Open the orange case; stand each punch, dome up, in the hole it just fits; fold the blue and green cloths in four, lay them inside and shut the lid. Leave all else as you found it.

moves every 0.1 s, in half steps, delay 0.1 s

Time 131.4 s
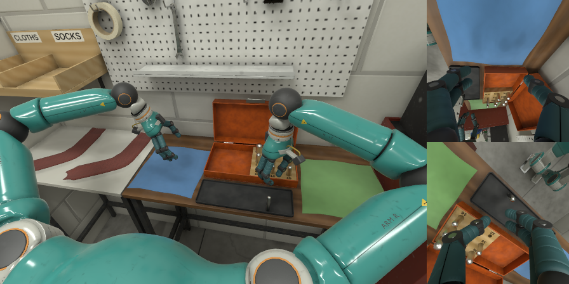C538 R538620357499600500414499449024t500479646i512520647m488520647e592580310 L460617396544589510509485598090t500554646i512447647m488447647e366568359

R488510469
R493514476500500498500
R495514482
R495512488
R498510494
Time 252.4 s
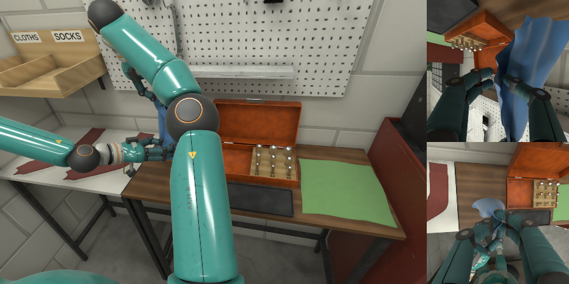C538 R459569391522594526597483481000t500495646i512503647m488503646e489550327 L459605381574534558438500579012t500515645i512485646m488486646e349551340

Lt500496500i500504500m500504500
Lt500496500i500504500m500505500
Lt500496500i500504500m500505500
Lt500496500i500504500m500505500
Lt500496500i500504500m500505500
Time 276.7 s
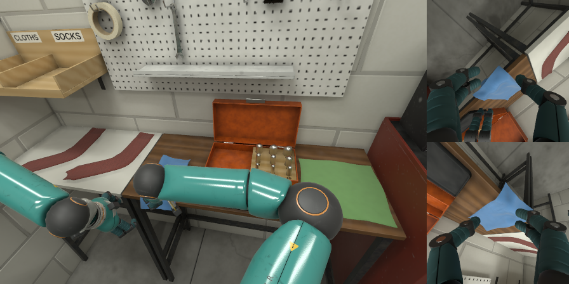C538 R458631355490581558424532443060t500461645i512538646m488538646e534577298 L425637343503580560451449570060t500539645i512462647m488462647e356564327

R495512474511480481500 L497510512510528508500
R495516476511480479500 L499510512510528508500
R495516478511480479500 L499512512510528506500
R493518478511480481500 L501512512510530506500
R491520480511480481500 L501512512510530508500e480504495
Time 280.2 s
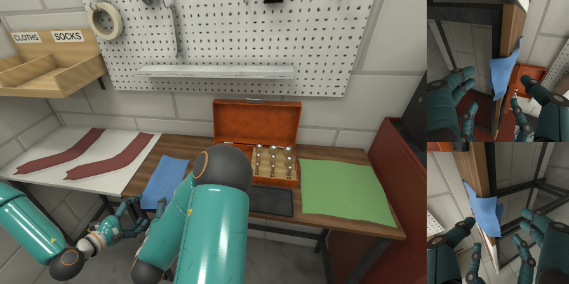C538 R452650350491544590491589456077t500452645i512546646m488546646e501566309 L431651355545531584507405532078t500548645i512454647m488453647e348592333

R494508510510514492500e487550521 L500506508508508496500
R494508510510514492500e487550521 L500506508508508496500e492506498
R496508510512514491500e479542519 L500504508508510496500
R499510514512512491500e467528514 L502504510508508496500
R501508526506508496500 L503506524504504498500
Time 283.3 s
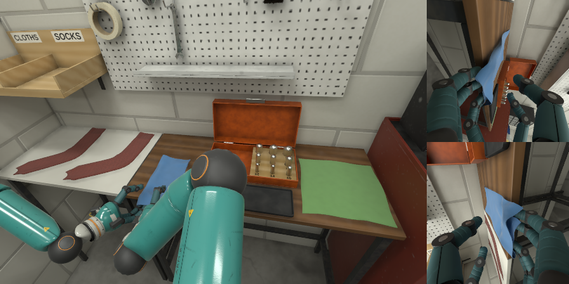C538 R452641359507534594493594467053t500464645i512534647m488535646e500568310 L432642361553523582505403524053t500535645i512465647m488466646e342586330

R498504498t500503500i500497500 L500506500t500497500
R498506498t500505500i500495500m500495500 L500506500t500495500i500505500m500504500
R500506498t500505500i500495500 L500504498t500496500i500504500m500505500
R500504498t500505500i500495500m500495500 L500504498t500496500i500504500
R500504498t500505500i500495500m500495500 L500506498t500496500i500504500m500504500
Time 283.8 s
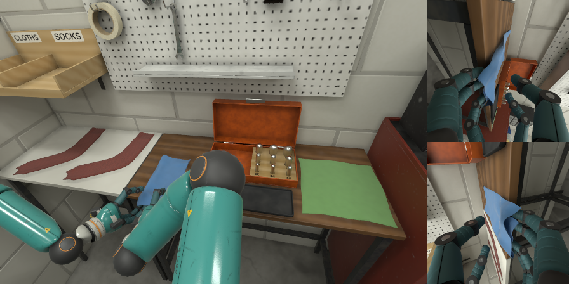C538 R452642359507534594493594467041t500471646i512528647m488529646e499569311 L432643361553523582505403524041t500529645i512471646m488471646e342587330

R500504498t500505500i500495500m500495500 Lt500496500i500504500m500504500
R500506498t500505500i500495500m500496500 L500504500t500496500i500504500m500504500
R500506498t500505500i500495500m500496500 L500506498t500496500i500504500m500504500
R500504498t500505500i500495500m500496500 L500506498t500496500i500504500m500504500
R500504498t500505500i500495500m500496500e494496500 L500504498t500496500i500504500m500504500
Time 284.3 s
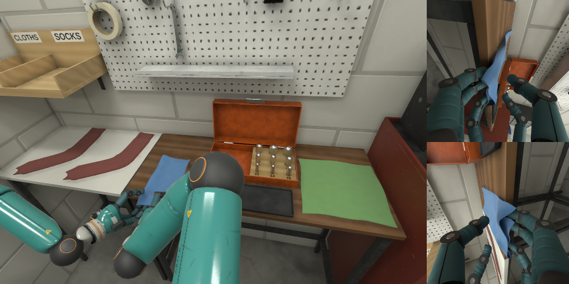C538 R452644358507534594493594467027t500478646i512521647m488523646e499571311 L432645361553523582505403524030t500524645i512477646m488477646e342588331

R500504498t500505500i500495500m500496500 L498504500t500496500i500504500m500504500
R498504498t500505500i500495500m500496500 L498504498t500496500i500508500m500508500
R498506498t500505500i500495500m500496500 L500504498t500496500i500504500m500504500
R500504498i500496500m500496500 L500506498t500496500i500504500m500504500
Rm500496500 L500504500t500496500i500504500m500504500
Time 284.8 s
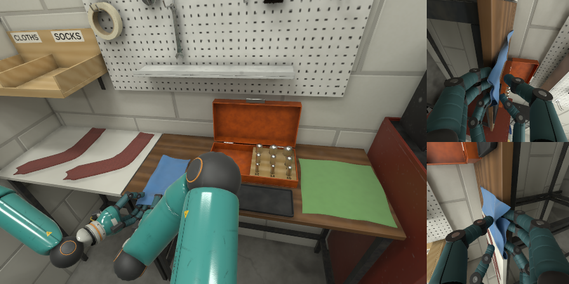C538 R451645358507534594493594467013t500485646i512514647m488517646e497571312 L432646360553523582505403524017t500518645i512484646m488484646e342589331

Rm500496500 Lt500499500i500501500m500501500
Rt500506498i500496499m500497499 Lt500495498i500504499m500504499
Rt500513494i500490496m500492497 Lt500498500i500503500m500503500
Rt500519491i500485494m500487495 Lt500497501i500504501m500504501
Li500503501m500503501
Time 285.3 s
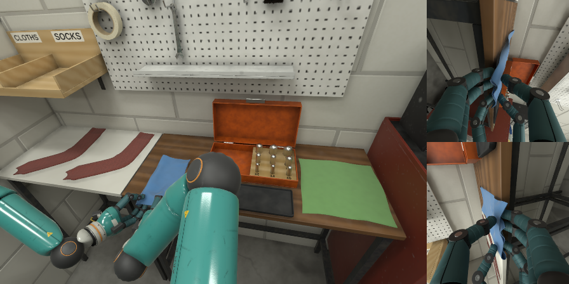C538 R451645357507534594493594467000t500494643i512508645m488511645e497571312 L432646360553523582505403524008t500513644i512488646m488488646e343590331

Ri500489495 Lt500496500i500505500m500505500
Rt500513494 Lt500495500i500506500m500506500
Rm500490496 Lt500495500i500506500m500506500
Ri500488495 Lt500495500i500506500m500506500
Rt500513493 Lt500494499i500507499m500507499
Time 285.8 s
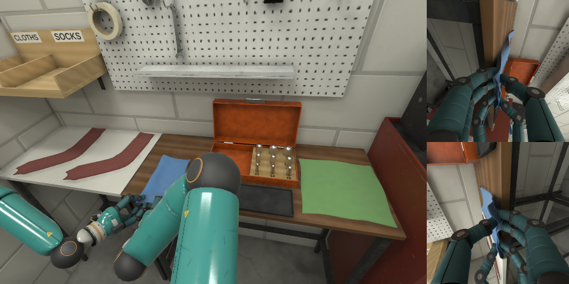C538 R451645357507534594493594467000t500495643i512508645m488510645e497571312 L432646360553523582505403524000t500510646i512493648m488493648e342590331

Lt500493497i500506497m500506497
Lt500485493i500512494m500513494
Lt500478488i500517491m500518491
Lt500477488i500518491m500519491
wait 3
R500482502496500500500 L500482504496500502500
R500464506490500502500 L500462506490500502500e489454486
R502454508486500503500 L500452508484500503500e483436479
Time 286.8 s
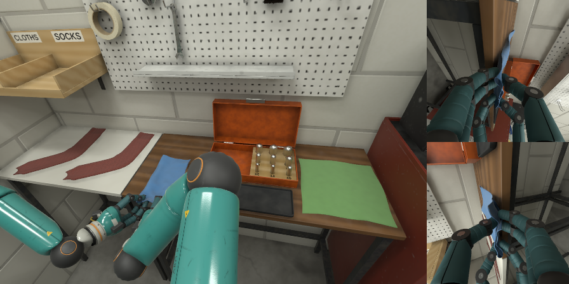C538 R451644358507535593492594466000t500495643i512508645m488510645e498570311 L432645361553524581506403525000t500509646i512494648m488493648e342588330

R504454510482500503500e534448466 L500452510478500505500e481432475
R503450512480500505500 L503450512476500507500e483432471
R503448514478500505500e545464468 L503448514476500505500e484432469
R503450514478498505500e553484471 L501448514476500505500
R503448516480498505500e549492476 L501446516476498507500
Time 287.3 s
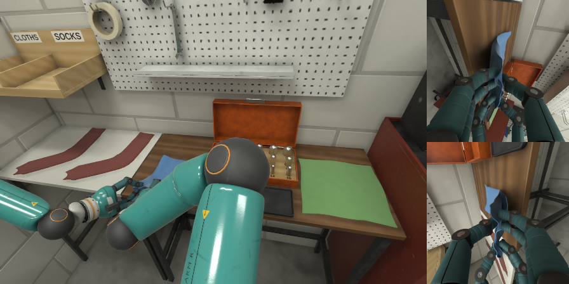C538 R452629361505552585489585448000t500495643i512508645m488510645e511557301 L432631364552543574510411545000t500509646i512494648m488493648e337567321

R503444516480500505500e541494478 L501446516476498507500e491454470
R503444516480500505500e533498482 L501444518476498505500e487472477
R503444518480500505500e527500487 L501444518476498505500e491480482
R503444518480500505500 L503444518476500505500e495486488
R505442518480500505500 L503442518476500505500e500492494
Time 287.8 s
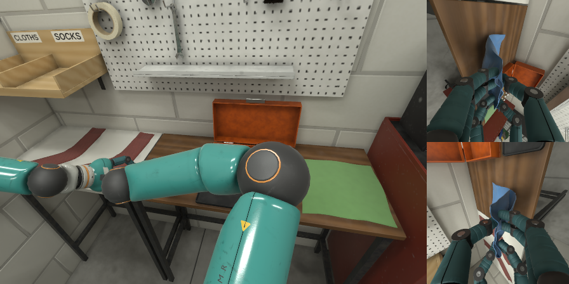C538 R453615365502568573485573433000t500495643i512508645m488510645e519555297 L433615368548561563514423563000t500509646i512494648m488493648e335558315

R503440518480500505500 L501442516476500507500e506500504
R501440516480500505500e500502502 L501442516474500507500e513506511
R503440516478498505500e496510510 L503442516474500505500e519508515
R505444516478498505500 L503442514476500505500e527498513
R503440516480500505500 L501440512476498505500
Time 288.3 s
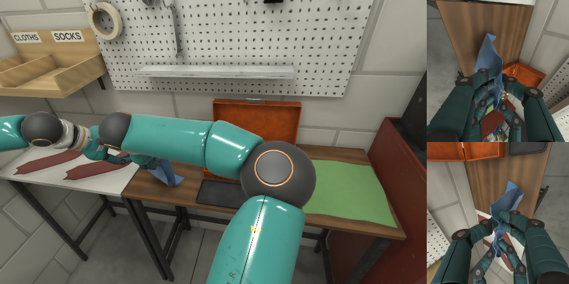C538 R453599369497581558482557420000t500495643i512508645m488510645e518554296 L434599372545576547518441578000t500509646i512494648m488493648e339558318

R503438512480500503500 L503436512476498505500
R503438512482500503500 L503438512478500505500
R502438510486500503500 L502440508482500505500
R502442508490500502500 L500442506488500505500
R500464504 L500462504
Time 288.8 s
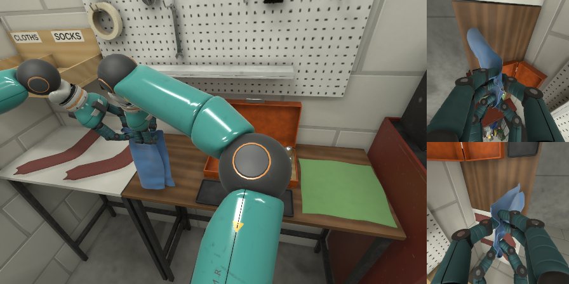C538 R454582372494590544481542411000t500495643i512508645m488510645e509551298 L434582375541586531520458589000t500508646i512494648m488493648e350554320

R500490500498502500500
hold
hold
L498500500
hold
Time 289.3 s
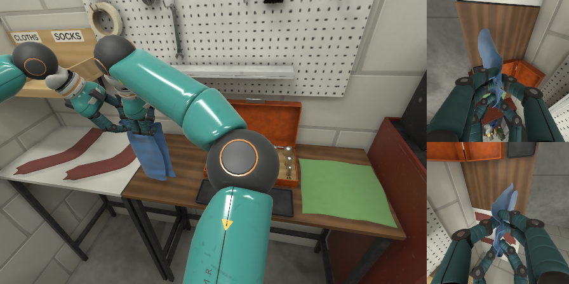C538 R454579372494590542480540411000t500495643i512508645m488509645e508551298 L435579375540586530521459589000t500508646i512494648m488493648e351553320

L498500500
Le498494496
L498500502
hold
L498500500
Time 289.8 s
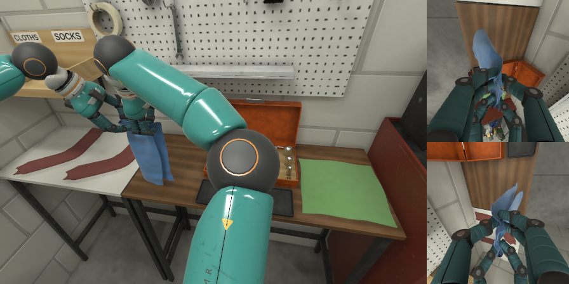C538 R454579372494590542480540411000t500495643i512508645m488509645e508550298 L434579375540586531520459589000t500508646i512494648m488493648e351553319

hold
hold
hold
hold
hold
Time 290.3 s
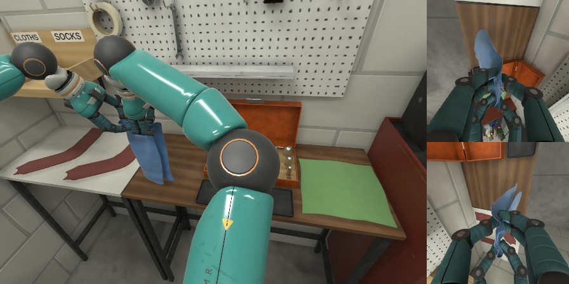C538 R454579372494590542480540411000t500495643i512508645m488509645e508550298 L434579375540586531520459589000t500508646i512494648m488493648e351553319

hold
hold
hold
hold
hold
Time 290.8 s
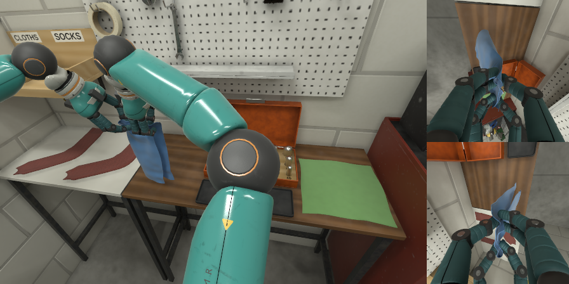C538 R454579372494590542480540411000t500495643i512508645m488509645e508550298 L434579375540586531520459589000t500508646i512494648m488493648e351553319

hold
hold
hold
hold
hold
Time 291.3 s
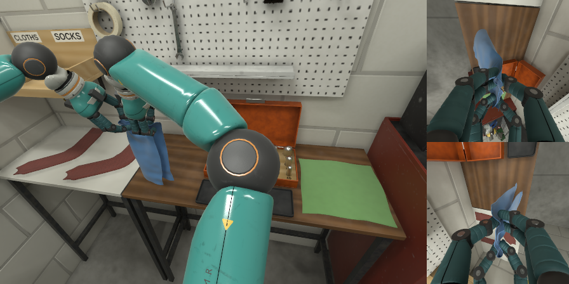C538 R454579372494590542480540411000t500495643i512508645m488509645e508550298 L434579375540586531520459589000t500508646i512494648m488493648e351553319

hold
hold
hold
hold
hold
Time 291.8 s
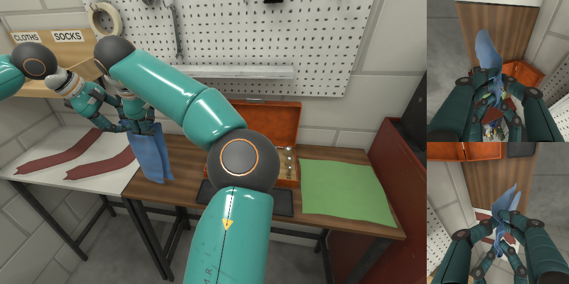C538 R454579372494590542480540411000t500495643i512508645m488509645e508550298 L434579375540586531520459589000t500508646i512494648m488493648e351553319

hold
hold
hold
B500499500
B501496500
B503491500
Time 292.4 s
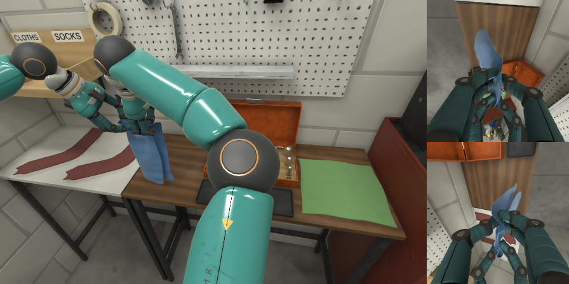C538 R454579372494590542480540411000t500495643i512508645m488509645e508550298 L434579375540586531520459589000t500508646i512494648m488493648e351553319

B505486500
R506500502 B507481500
B509477501
B510473501
B511470500
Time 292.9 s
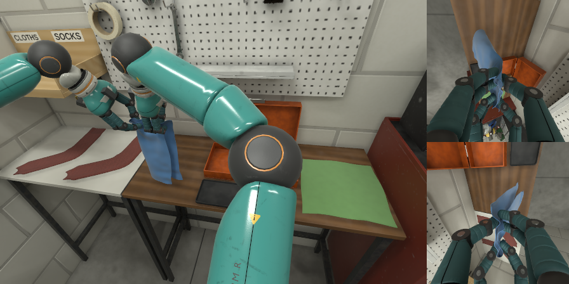C538 R464579374494590542480540411000t500495643i512508645m488509645e520550300 L444579377540586531520459589000t500508646i512494648m488493648e362553321

B511468500
B512466501
B513464501
B513463501
B513464500
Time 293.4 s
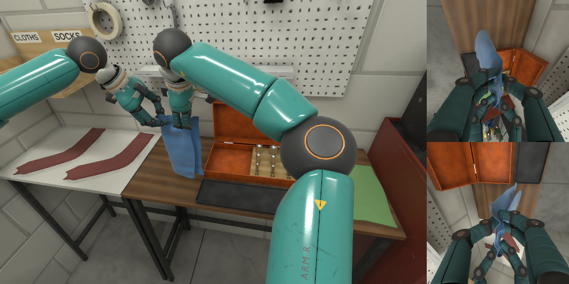C538 R483579377494590542480540411000t500495643i512508645m488509645e540550304 L463579380540586531520459589000t500508646i512494648m488493648e382553325

B513465500
B512466501
B511468501
B510471500
B509474500
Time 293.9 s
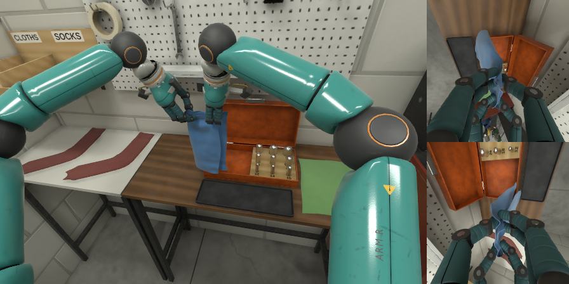C538 R503579381493590542480540411000t500495643i512508645m488509645e559550308 L483579384540586531520459589000t500508646i512494648m488493648e401553328

B508478500
B506483501
B504488501
B503492500
hold
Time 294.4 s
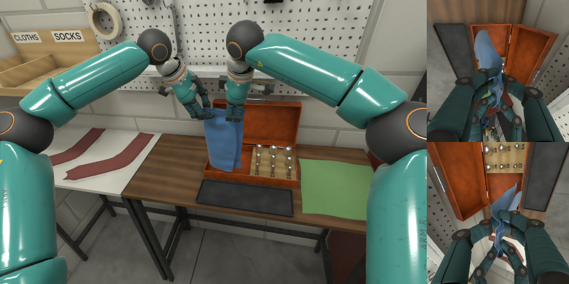C538 R513579383493590542481540411000t500495643i512508645m488509645e568550309 L493579386540586531520459589000t500508646i512494648m488493648e410553330

hold
hold
hold
hold
hold
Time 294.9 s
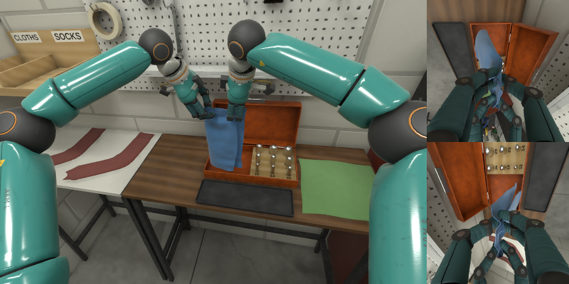C538 R513579383493590542481540411000t500495643i512508645m488509645e568550309 L493579386540586531520459589000t500508646i512494648m488493648e410553330

hold
hold
R500500500 L500500500
hold
hold
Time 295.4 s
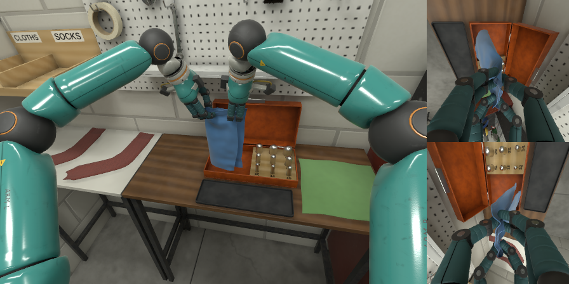C538 R513579383494590542481540411000t500495643i512508645m488509645e568550309 L493579386540586531520459589000t500508646i512494648m488493648e410553330

hold
hold
hold
hold
hold
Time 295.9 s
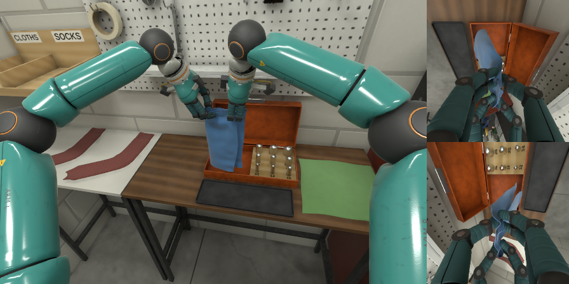C538 R513579383494590542481540411000t500495643i512508645m488509645e568550309 L493579386540586531520459589000t500508646i512494648m488493648e410553330

hold
hold
hold
R502510504496490500500 L500510496496488500500e500506504
R504522508494478502500 L500522494492478500500e502510508
R504530510492472502500 L502530494490474500500e504506506
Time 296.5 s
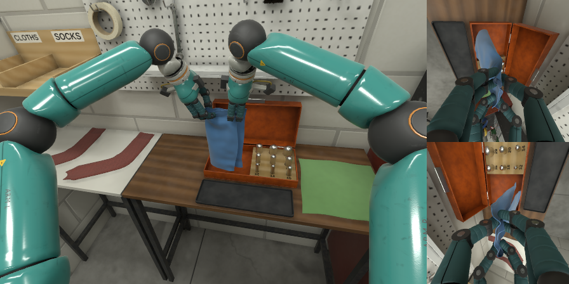C538 R513581383491591540485539409000t500495643i512508645m488509645e569552311 L493581385538587531515461591000t500508646i512494648m488493648e410554330

R502530510490474500500 L502530494490474500500e502502502
R500530508492480500500 L500528494494480500500
R500528508496488500500 L498528500496488500500
R505524516498496500500 L501526512
R505522526500502500500 L503522528498502500500
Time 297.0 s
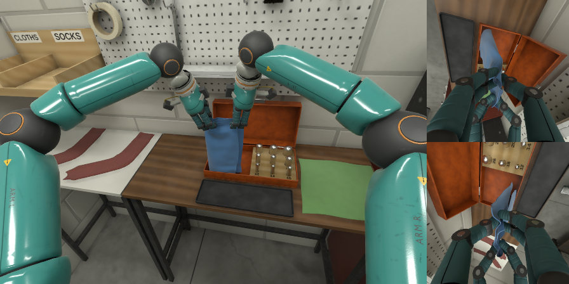C538 R513589386484593532502533406000t500495643i512508645m488509645e569558314 L494589385532589532499467594000t500508646i512494648m488493648e411555332

R506524534502508500500 L506524540500508500500
R508526540504512500500 L506526548504512500500
R508532540504514500500 L506532550506514500500
R508536540504516500500 L506536550504514500500
R506542538506514500500 L506542550504514500500e519526517
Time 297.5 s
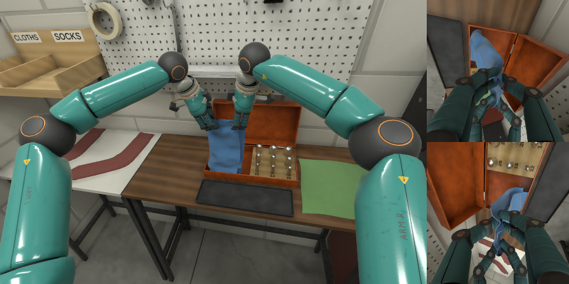C538 R515596395487593535493535406000t500495643i512508645m488509645e565562318 L496597396535589530507465593000t500508646i512494648m488493648e416562337

R506546536506514500500 L506544548506514500500
R506548532504512500500 L506546542506512500500
R506548532504510500500 L506548538506510500500
R505546528506510500500 L504548534506510500500
R505548524506510498500 L503546530504510498500
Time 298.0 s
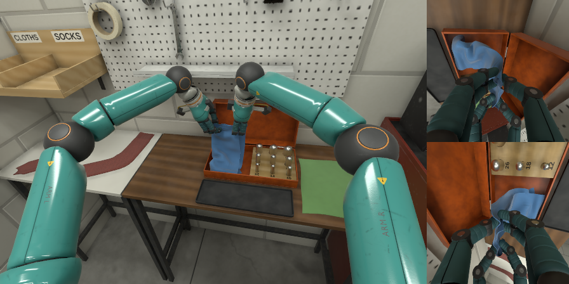C538 R517609405492591541483539409000t500495643i512508645m488509645e563568321 L497609408539587530517461590000t500508646i512494648m488493648e420571341

R503544520 L503544524
R503542518 L503542520
R503534514 L503536514502500500500e504512504
R502528508 L500526510
R500516502 L500514504
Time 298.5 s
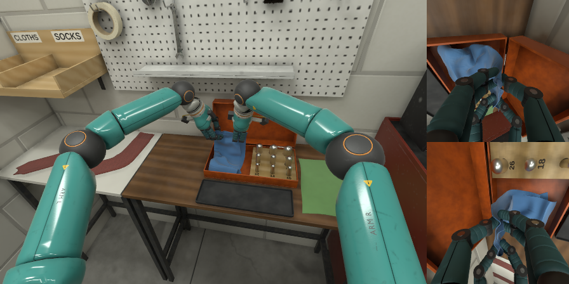C538 R518620410494590542480541411000t500495643i512508645m488509645e562574323 L498620413540586530520459589000t500508646i512494648m488493648e421576343

R500504500
hold
hold
hold
R498502490498500502500 L495502488498500500500
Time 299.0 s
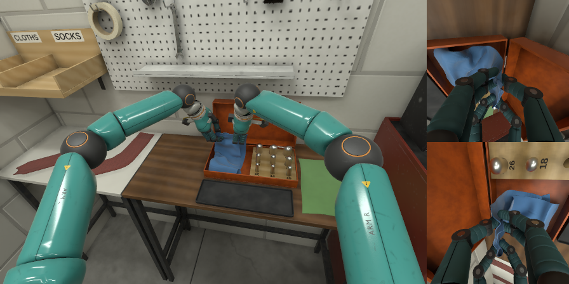C538 R518621410494590543480541411000t500495643i512508645m488509645e562574323 L498621414540586530520459589000t500508646i512494648m488493648e422576343

R495506478496500502500 L493506478496500502500
R495512470494500500500 L493512472494500502500
R494518468492500500500 L493518470492500502500
R492524468490500502500 L490524468490500502500
R492528468490500502500 L490528468490500502500
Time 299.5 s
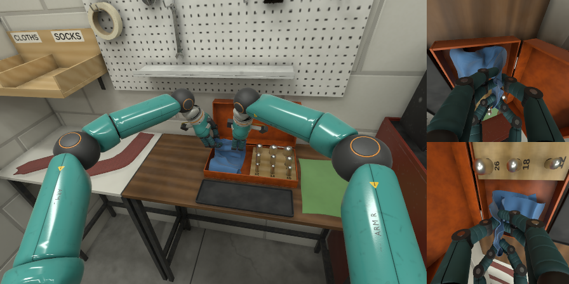C538 R516624403493592538480536409000t500495643i512508645m488509645e565574322 L497625407539588526521464591000t500508646i512494648m488493648e418576343

R495532470490500502500 L493530470490500500500
R495534472490500502500 L493532474490500500500e488504499
R493534476490500502500 L493536478490500502500
R495536480490500502500 L493536482492500502500
R497536486492500500500 L495536484492500502500
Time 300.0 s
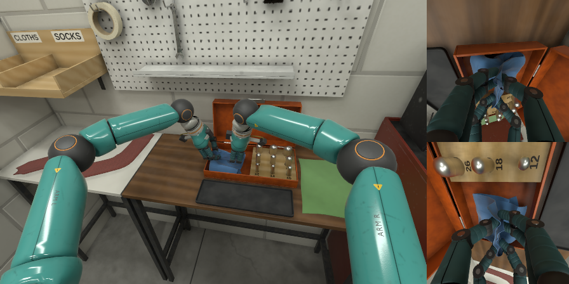C538 R514634395490595529479526406000t500495643i512508645m488509645e569577323 L495635399537591517521473594000t500508646i512494648m488493648e414579343

R500530490496500500500 L498528490
R500518494 L500518496
Re500498500
hold
L498500500
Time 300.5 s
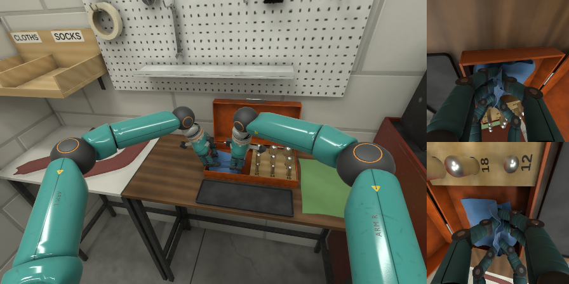C538 R514638394490596527479525405000t500495643i512508645m488509645e569579323 L495639398537592516521475595000t500508646i512494648m488493648e413581343

L498500500498500500500
hold
L500500500
hold
hold
R500498498 L500498498502500500500
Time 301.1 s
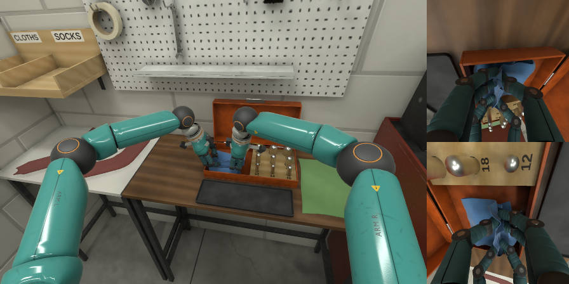C538 R514638394490596527479525405000t500495643i512508645m488509645e569579323 L494639398537592515521476595000t500508646i512494648m488493648e414581343

R500496496502500500500 L500496496504500500500
Rt500506497i500494497m500495498 Lt500487492i500510494m500511493
Rt500492501i500505500m500505500 Lt500503497i500495498m500497497
Rt500483502i500513501m500512501 Lt500514499i500485499m500487498
Rt500481503i500515502m500513502 Lt500516500i500483500m500484499
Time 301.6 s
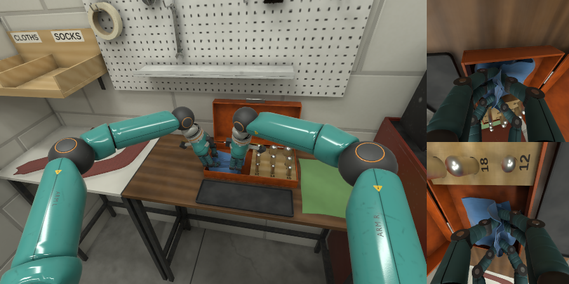C538 R514638394490595528479526406001t500492643i512509645m488511645e569578323 L494638397537591516521474594000t500509644i512492646m488492646e413580343

Rt500487502i500511501 Lm500487501
Rt500495501m500504501 Lt500505501i500494501
Li500498500m500498500
R500498500 L500498498
R500490498502500500500 L500490498502500500500
R500480496504500498500 L498480496504500500500
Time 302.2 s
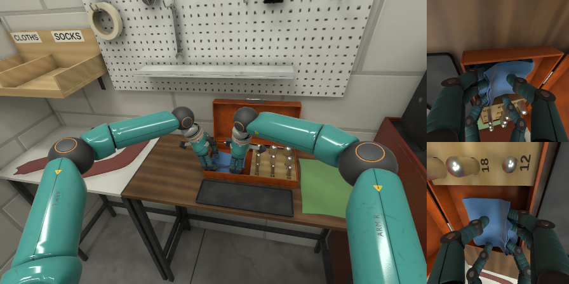C538 R514638394490595528479526406028t500476646i512522646m488522647e570578322 L494638397537591517521474594028t500523646i512478646m488478646e412580343

R498472494 L498472494
R498466494502500500500 L500466496
R500460496 L500460496e502478494
R500458496 L500458496e500476492
R500472498 L500474498
